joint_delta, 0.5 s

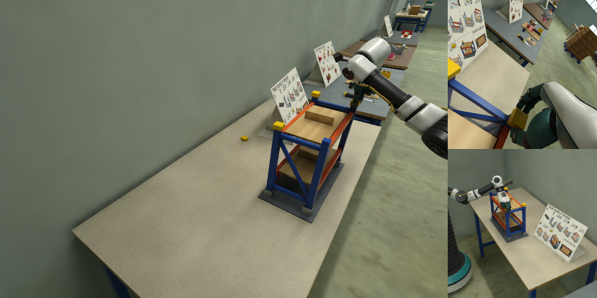R joints 42 64 60 11 -101 64, 318 -783 306, -1 0 -100, -26 -97 0, 33, tips 16 24 124, 24 72 125, 6 71 125, -10 43 56, -22 42 51. Torso joints 423. Base. Camera 478 217 679, 29 -78 -56, -94 -35 0

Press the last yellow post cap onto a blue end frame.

R552502503475478475511t500493500i500505500m500506500r500498509l501498507 B500500500
